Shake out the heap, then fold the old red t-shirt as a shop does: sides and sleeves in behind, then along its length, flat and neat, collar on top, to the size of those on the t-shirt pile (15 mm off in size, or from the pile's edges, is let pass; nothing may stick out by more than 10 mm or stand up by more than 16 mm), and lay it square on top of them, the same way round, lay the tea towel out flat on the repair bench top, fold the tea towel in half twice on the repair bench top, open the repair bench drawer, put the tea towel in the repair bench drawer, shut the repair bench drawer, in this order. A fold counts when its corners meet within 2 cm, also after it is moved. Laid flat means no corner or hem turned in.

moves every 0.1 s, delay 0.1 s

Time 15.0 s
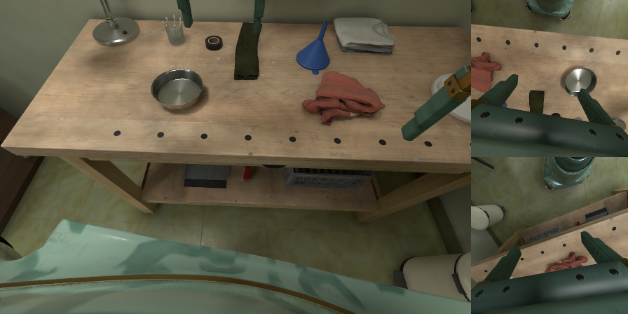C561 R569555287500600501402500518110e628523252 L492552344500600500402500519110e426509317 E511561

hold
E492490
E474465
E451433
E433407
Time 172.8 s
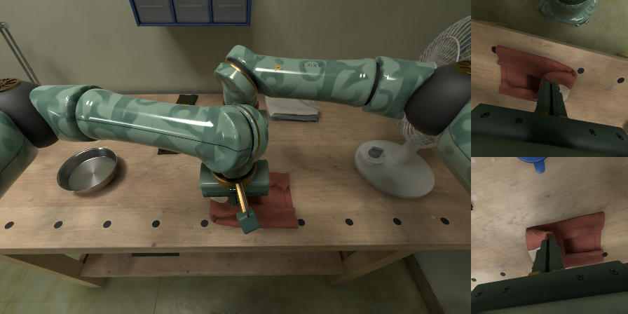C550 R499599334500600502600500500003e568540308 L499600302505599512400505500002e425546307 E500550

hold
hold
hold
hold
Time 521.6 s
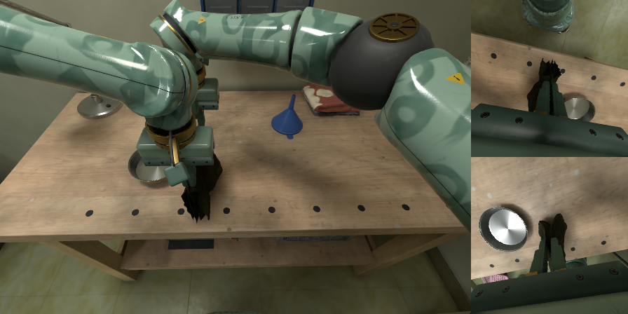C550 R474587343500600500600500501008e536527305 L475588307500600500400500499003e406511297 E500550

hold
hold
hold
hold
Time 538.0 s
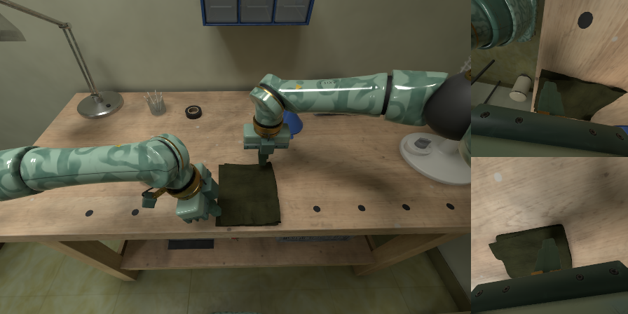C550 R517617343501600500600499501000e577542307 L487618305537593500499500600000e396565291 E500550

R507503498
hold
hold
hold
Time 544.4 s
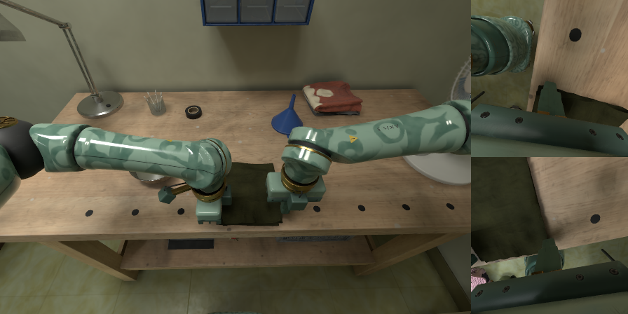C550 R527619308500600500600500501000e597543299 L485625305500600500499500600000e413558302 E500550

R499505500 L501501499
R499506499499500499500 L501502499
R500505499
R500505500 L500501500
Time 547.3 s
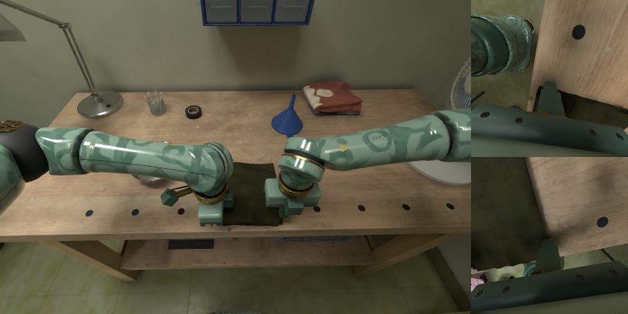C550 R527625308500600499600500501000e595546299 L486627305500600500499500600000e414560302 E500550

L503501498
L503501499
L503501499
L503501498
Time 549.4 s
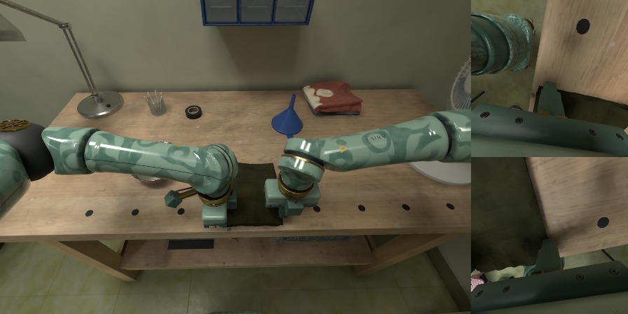C550 R527626308500600499600500501000e595547299 L488627304500600500499500600000e416560303 E500550

L499496500
L498496500
L497497499
L495497499
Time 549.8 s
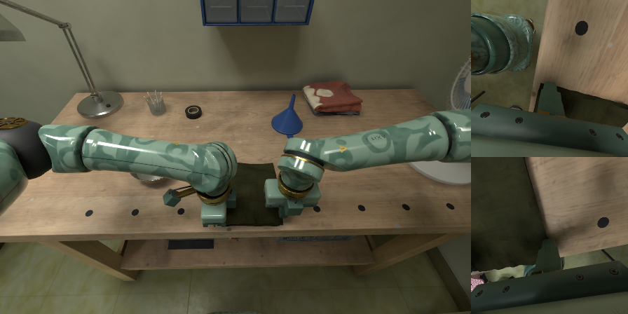C550 R527626308500600499600500501000e595547299 L487625304500600500499500600000e416559303 E500550

L492498499
L491498499
L494499499
hold
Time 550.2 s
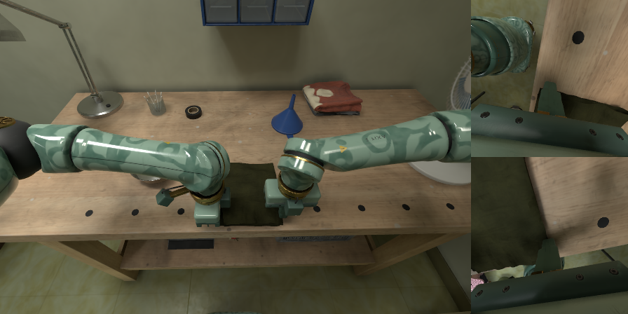C550 R527626308500600499600500501000e595547299 L484625304500600500499500600000e412558302 E500550

L500500499
hold
L500499500
R499497499 L501495501
R499495499 L502491502
R499496500 L502490502499501499500
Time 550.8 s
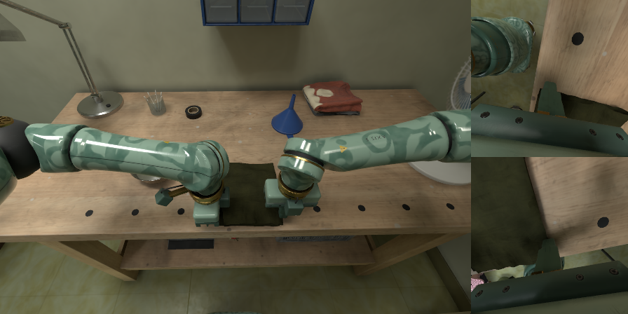C550 R527625308500600499600500501000e595546299 L484624304500600500499500600000e412557302 E500550

R499498500 L503492502
R497499500 L503495502500500500500
R496500500 L505496502
R495500499 L506496502
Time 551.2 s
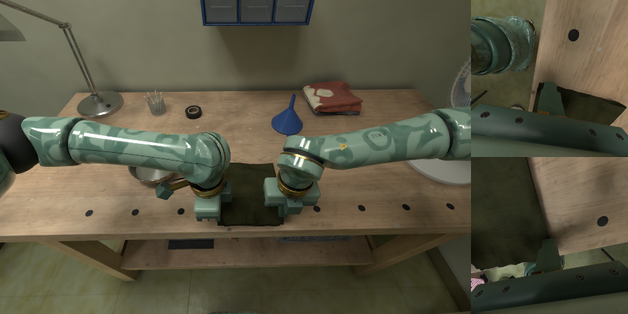C550 R527624308500600499600500501000e595546299 L485621305501600499500501600000e413555303 E500550

R495500499 L506496502
R496499500 L506497501
R498499500 L508498500
L510499500
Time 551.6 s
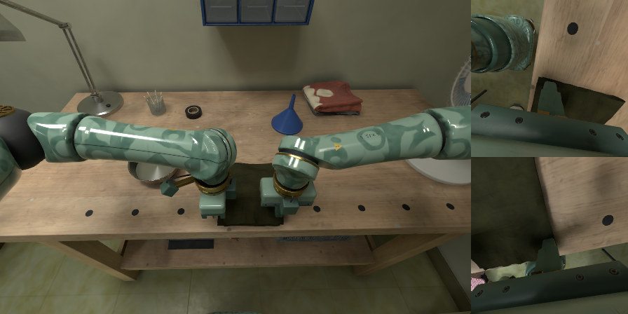C550 R525624308500600499600500501000e593546300 L488619306500600499499501600000e416554304 E500550

R500500499 L510500500
L506500499
hold
hold
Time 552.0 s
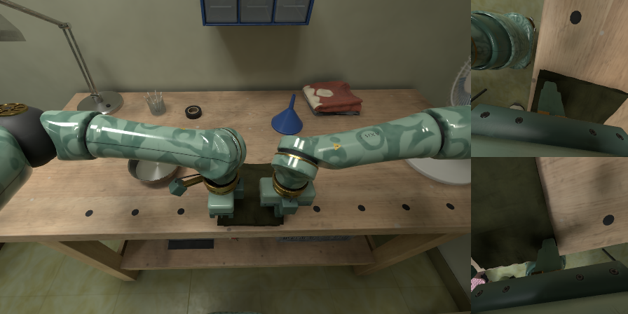C550 R524624308500600499600500501000e593546300 L491619306500600499499501600000e419554305 E500550

hold
R502495500501501500500 L503504498
R503491500 L506508497
R504490500 L506509497
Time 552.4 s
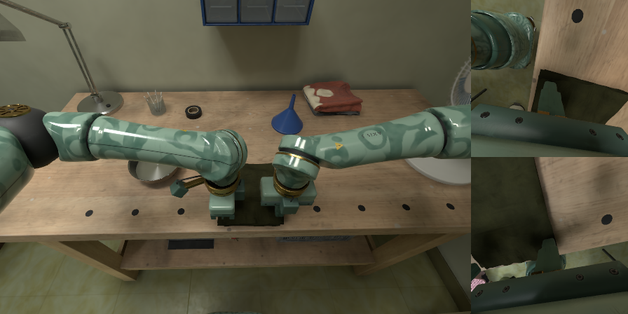C550 R525623308500600500600500500000e593546300 L492620305500600499499501600000e420554305 E500550

R505490499500500501500 L505508498501500500500
R507490500 L502508498
R508491501 L501508498
R508491501 L501506499
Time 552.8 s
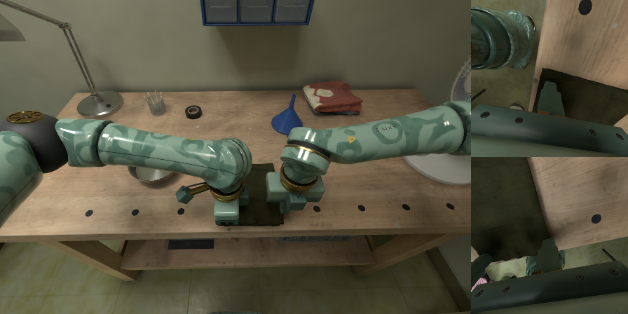C550 R528619308499600500600501500000e596543299 L494624305500600500499500600000e422557305 E500550

R508491501 L500504499
R508493501 L499502499
R507494500 L498500499
R506495500 L497500500
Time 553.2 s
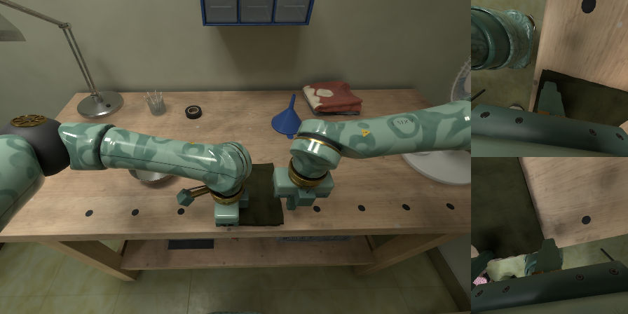C550 R531616309499600500600501500000e600541297 L494626304500600500499500600000e422559304 E500550

R506495501 L496500500
R506495501 L496500500
R506495500 L496499500
R505496500 L496499500
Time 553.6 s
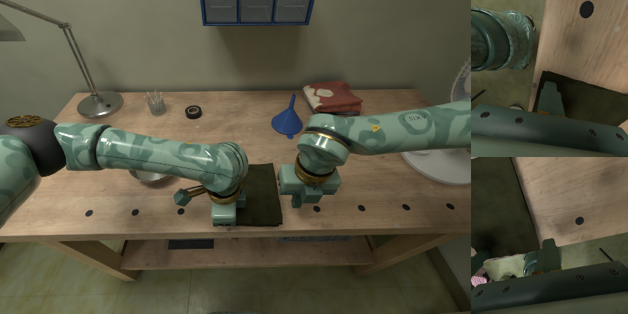C550 R534613309499600500600501500000e602539295 L492626305500600500499500600000e420559304 E500550

R504497500
R504497500 L499500500
R504498500
hold
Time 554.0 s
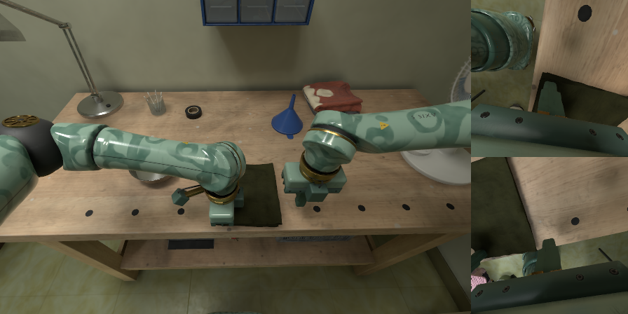C550 R536612309500600500600500500000e604538294 L491626305500600500500500600000e419558304 E500550

hold
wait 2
L499502499500499501500
L499503499
L500503499
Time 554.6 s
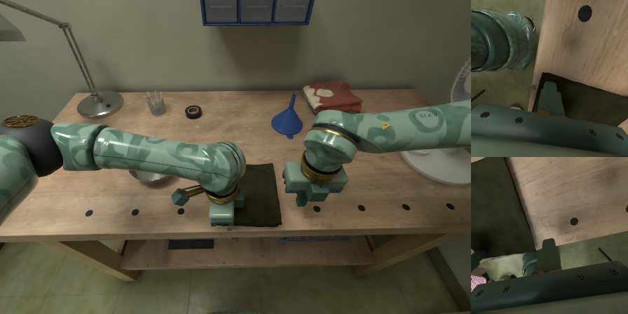C550 R536612309500600500600500500000e605538294 L491626305500600500499500600000e420559304 E500550

L500500500
hold
hold
L500500499
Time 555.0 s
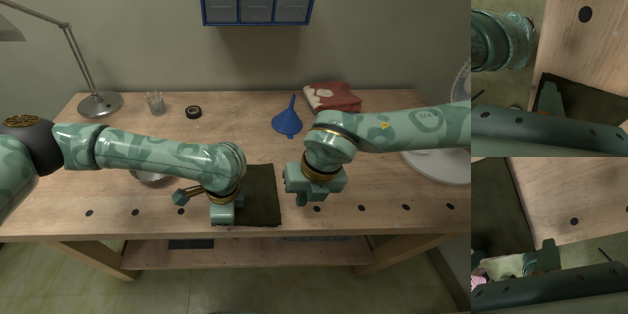C550 R536612309500600500600500500000e605538294 L491626305500600500498500600000e420558304 E500550

hold
hold
L500496500
L499491499500501499500
L498487499501501496500
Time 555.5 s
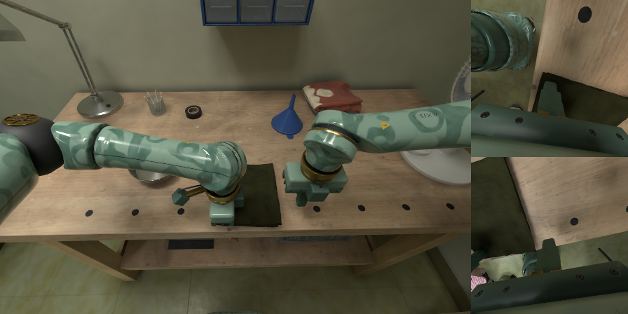C550 R536612309500600500600500500000e605538294 L491625305500600500499500600000e420558304 E500550

L495484499502501494500
L490483498503501492500
L485484496504500491500
L479485494504500490500
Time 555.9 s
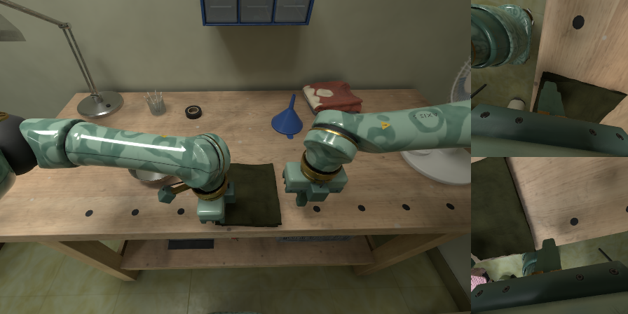C550 R536612309500600500600500500000e605538294 L488618304510599504500496600000e412556303 E500550

L475486493504500490500
L476490493503500492500
L481493494502501494500
L489497496
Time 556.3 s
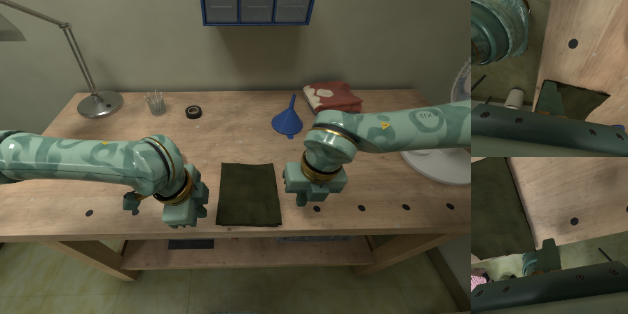C550 R536612309500600500600500500000e605538294 L478613301523597509499491600000e395556294 E500550

hold
hold
hold
hold
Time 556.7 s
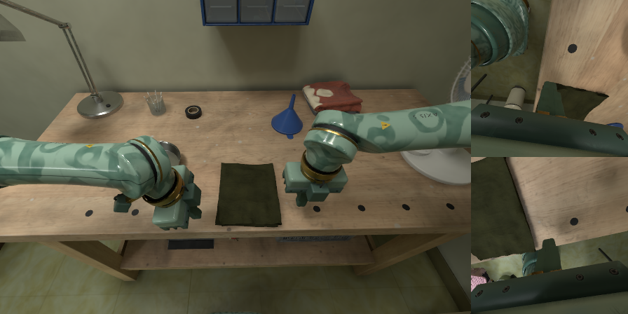C550 R536612309500600500600500500000e605538294 L476613301525596509500491600000e390556291 E500550

B494498500
L500499500 B483494501
B471490501
B461486501
